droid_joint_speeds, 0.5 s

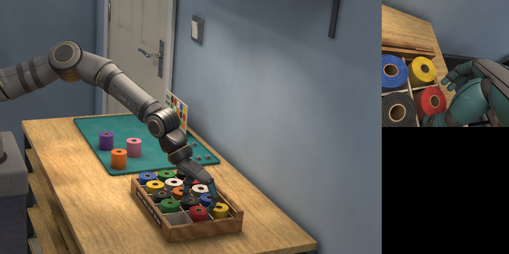R joints 6 60 -51 73 54 31 -12, 543 -368 82, 0 0 -100, 61 -79 0, 53, tips 12 7 104, 18 72 105, 3 72 105. Torso joints 572. Base. Camera -61 -1634 803, 38 85 -35, 92 -39 7

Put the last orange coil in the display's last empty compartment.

[-0.85, -0.34, -0.29, 0.81, -0.09, -0.21, 0.21, 0.28, 0.000, 0.000, 0.000, 0.000, 0.000, 0.000, 0.000, 0.000, 0.000, -0.001, 0.000, 0.000, 0.000]
